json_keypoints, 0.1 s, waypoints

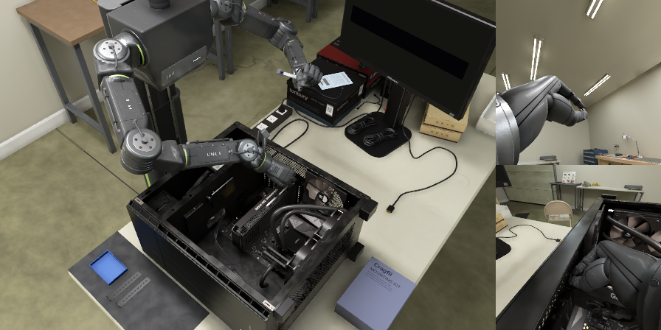R 555 16 169, -3 61 -79, 100 0 -3, 0, tips 13 28 105, 14 45 106, 5 37 59, -8 35 53, -17 33 48. L 500 116 426, 42 -91 0, -35 -16 -92, 0, tips 12 -30 104, 13 -47 106, 5 -37 59, -8 -34 53, -18 -33 48. Base. Camera 1058 -730 1169, -46 50 -73, 75 66 -2
{"right": {"points": [558.2, -57.9, 264.1, 544.7, 15.7, 169.8, 565.0, 15.7, 169.1], "thumb": [12.5, 28.1, 105.0], "index": [13.6, 45.2, 105.9], "middle": [5.3, 36.8, 59.2], "ring": [-8.3, 34.6, 52.7], "little": [-17.5, 32.8, 48.1]}, "left": {"points": [449.1, 224.9, 425.8, 496.2, 114.5, 416.4, 503.1, 117.7, 434.9], "thumb": [12.5, -29.8, 104.4], "index": [13.4, -47.4, 105.8], "middle": [5.2, -36.8, 59.2], "ring": [-8.3, -34.2, 53.1], "little": [-18.0, -33.2, 47.9]}, "base": [0.0, 0.0, 0.000]}

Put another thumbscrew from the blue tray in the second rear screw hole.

{"right": {"points": [559.0, -54.3, 257.9, 545.3, 19.1, 163.5, 565.2, 19.1, 162.7], "thumb": [12.6, 32.5, 103.8], "index": [14.2, 44.6, 105.0], "middle": [5.3, 36.7, 60.1], "ring": [-8.4, 33.7, 53.5], "little": [-17.2, 32.8, 48.1]}, "left": {"points": [450.1, 224.4, 428.1, 496.7, 113.9, 417.0, 503.8, 116.8, 435.5], "thumb": [12.9, -32.6, 103.5], "index": [14.2, -44.4, 104.2], "middle": [5.1, -36.7, 60.6], "ring": [-8.4, -34.4, 53.5], "little": [-17.9, -33.2, 48.9]}, "base": [0.3, 1.0, 0.000]}
